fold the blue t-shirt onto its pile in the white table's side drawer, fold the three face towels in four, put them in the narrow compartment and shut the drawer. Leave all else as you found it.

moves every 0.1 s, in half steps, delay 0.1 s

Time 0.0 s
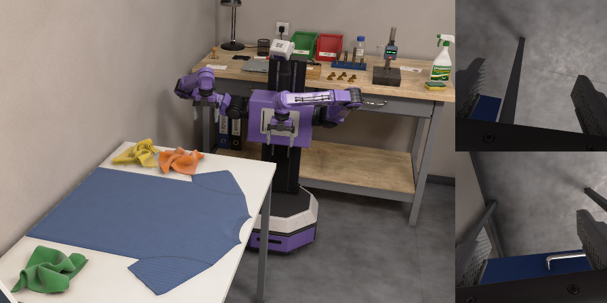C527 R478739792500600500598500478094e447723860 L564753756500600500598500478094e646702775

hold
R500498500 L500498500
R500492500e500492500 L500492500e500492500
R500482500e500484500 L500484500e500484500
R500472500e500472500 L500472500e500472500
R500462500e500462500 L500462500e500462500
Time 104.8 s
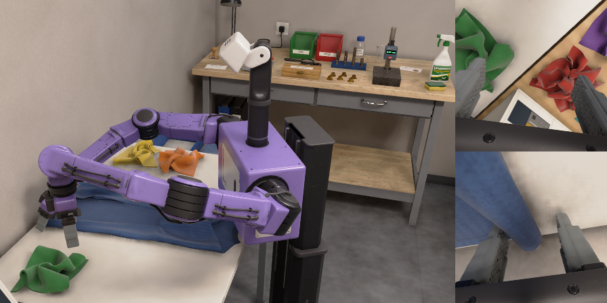C527 R346751594455588514472500404054e431676639 L400697509502600503531503405094e477648476

R497490489
R497492489500500500494
R497492489
R497492489500500500494
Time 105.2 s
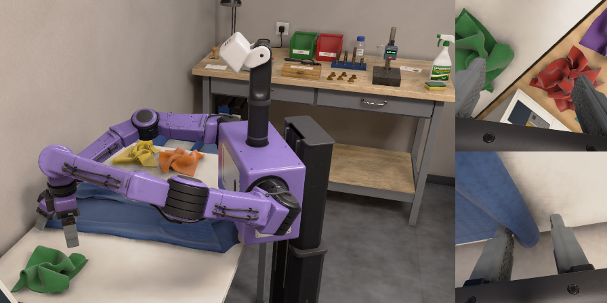C527 R346750592455588513472500404042e431676637 L400697509502600503531503405094e477648476

R497492489
R497492489
hold
hold
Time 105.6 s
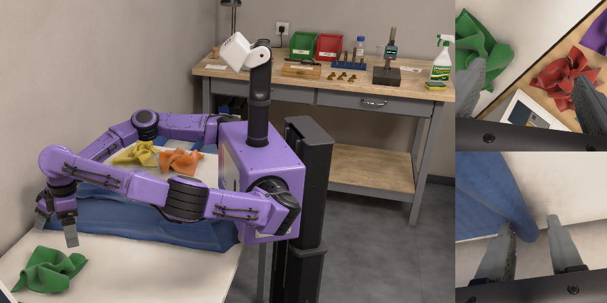C527 R345749590455588514472500404036e431676635 L400697509502600503531503405094e477648476

hold
R500498500
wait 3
R499504502500500500492
R501508504500500500485
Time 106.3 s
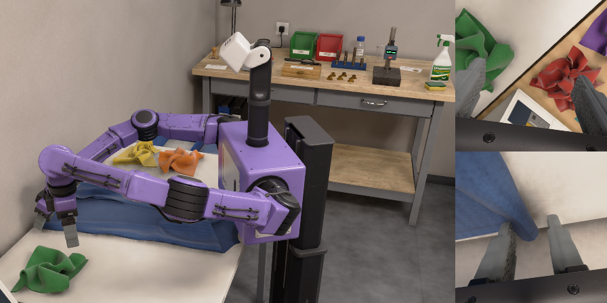C527 R345748590455588513472500404036e431676635 L400697509502600503531503405094e477648476

hold
R502504507500500500493
R502502507
R502500507500500500493
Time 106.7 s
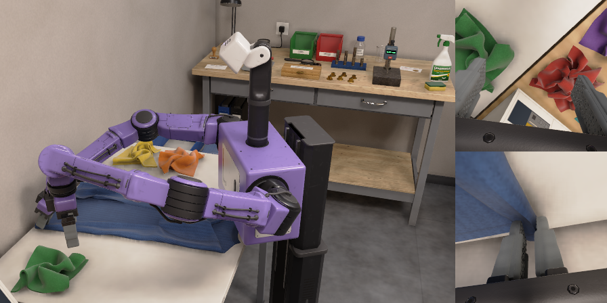C527 R345750591455588514472500404014e431676636 L400697509502600503531503405094e477648476

R503500505500500500493
R503500505500500500495
R502500507
R502500507
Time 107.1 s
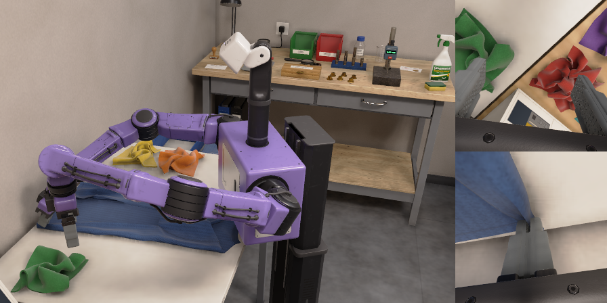C527 R346750592455588513472500404002e431676637 L400697509502600503531503405094e477648476

hold
hold
hold
hold
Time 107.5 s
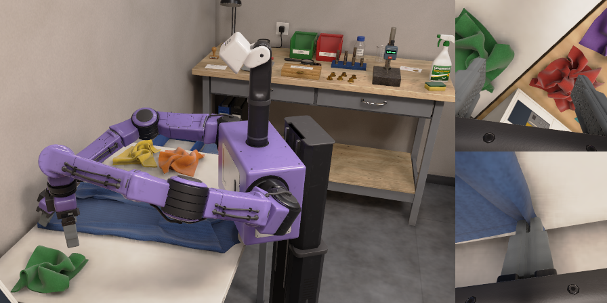C527 R346750592455588513472500404002e431675637 L400697509502600503531503405094e477648476

R503480509493500502500
R506460521484500504500
R511450541477500506500e519474589
R514456557475500507500e529482607
R519476570475500507500
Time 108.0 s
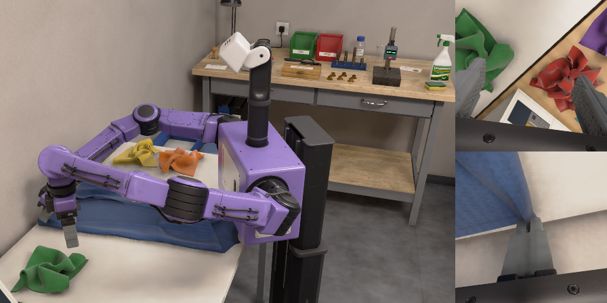C527 R347744596453588507472493404002e433672648 L400697509502600503531503405094e477648476

R519498575475500507500
R518516572475500507500
R517528563475500507500
R513534554475500507500
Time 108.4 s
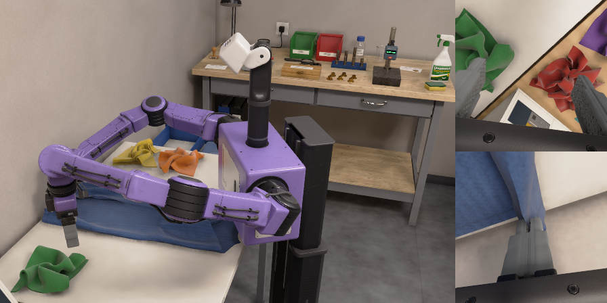C527 R349743605450587497472481406002e437672660 L400697509502600503531503405094e477648476

R513534541475500507500
R508524528481500507500
hold
hold
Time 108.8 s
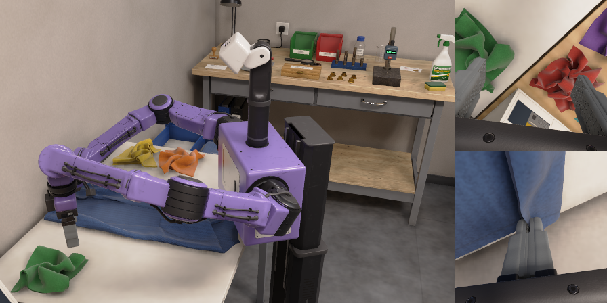C527 R351748613446583486473467409002e443675671 L400697509502600503531503405094e477648476

R499502502498500499500
hold
hold
R500500500
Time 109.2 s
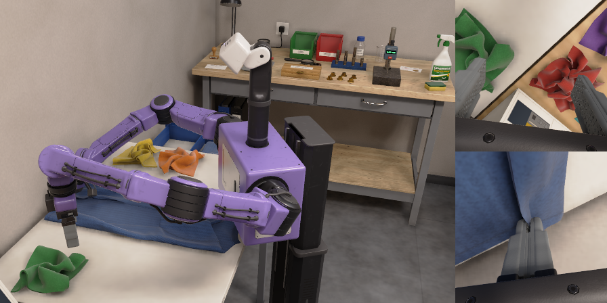C527 R351749613446583485473466410002e443676671 L400697509502600503531503405094e477648476

hold
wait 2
R502504507
R502506513
R502508513
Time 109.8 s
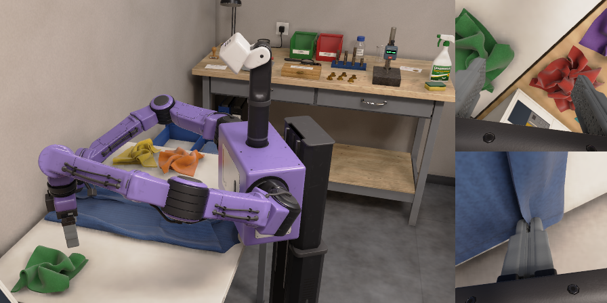C527 R351749613446583484473466410002e443676671 L400697509502600503531503405094e477648477

hold
hold
hold
hold
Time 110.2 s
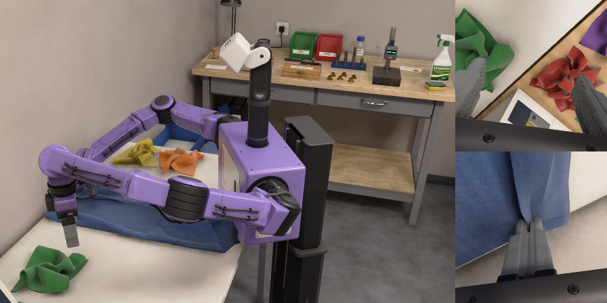C527 R351750615446583484473466410002e444676672 L400697509502600503531503405094e477648477

hold
R501498504500500500510
R502498507500500500522
R503498509
R503498511
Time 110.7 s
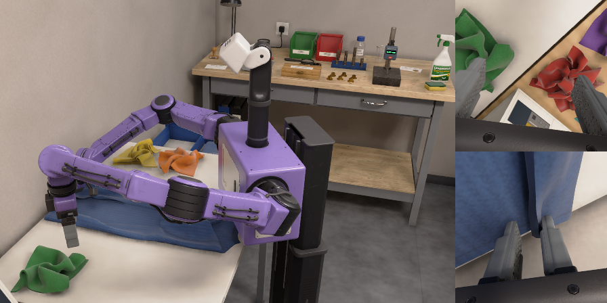C527 R352750616447583484473466410024e444676672 L400697509502600503531503405094e477648476

R506498516
R506498523
R509498526
R508498528
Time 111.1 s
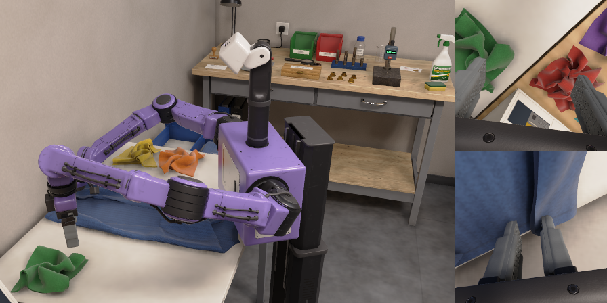C527 R352749618446583485473466410024e445676674 L400697509502600503531503405094e477648476

R510500528
R510496528500500500513
R517474520e525500528
R524448511500500500524
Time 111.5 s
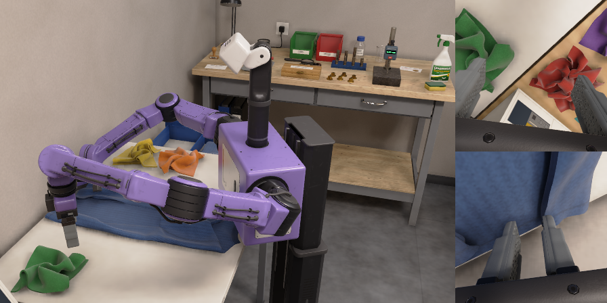C527 R354749623446583484473466410037e448676678 L400697509502600503531503405094e477648476

R532426503
R540416499501500498506
R563416498505494491500
R589420495507490483506
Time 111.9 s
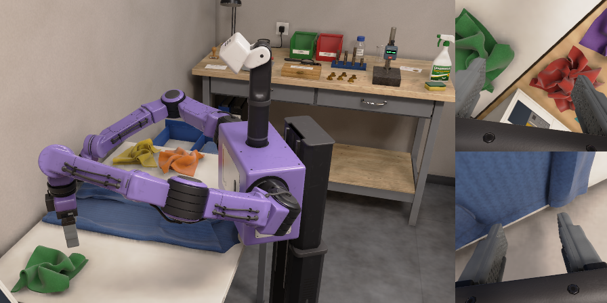C527 R360737623447583485474466410056e453673683 L400697509502600503531503405094e477648476

R612422496511484476500
R624424497512484472507
R628422497516482469500
R628424497516482469506
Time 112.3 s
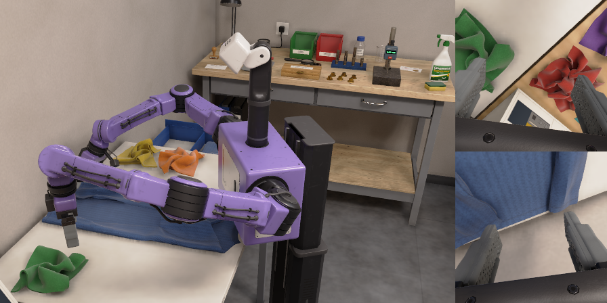C527 R377725623458590486477475406069e461670688 L400697509502600503531503405094e477648477

R628424497516482469500e532490520
R628424499514480469506
R630422499514482467500
R630422499516482467506
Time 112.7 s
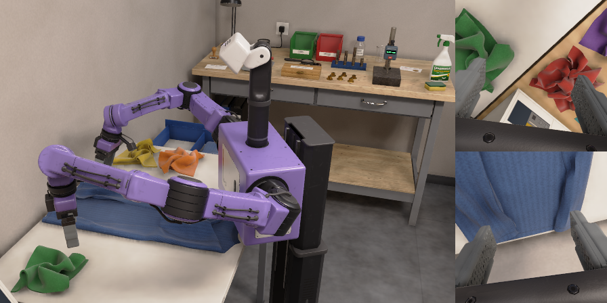C527 R394715623472595489483484403081e465669691 L400697509502600503531503405094e477648477

R630422499516482467500
R630422499516480469507
R629420501516480469500
R623424501516482469500
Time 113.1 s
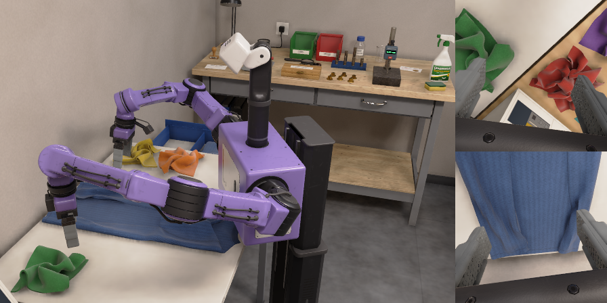C527 R415702623489599495491494401094e469665693 L400697509502600503531503405094e477648477

R592444500511486476500
hold
R523486499
hold
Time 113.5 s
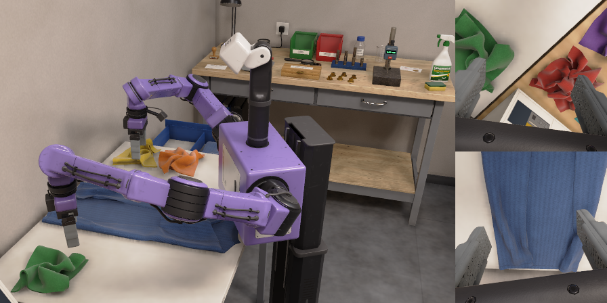C527 R427695623499600500497500400094e470662692 L400697509502600503531503405094e477648477

hold
hold
B500500499
R500500500 B497500492
B492500479
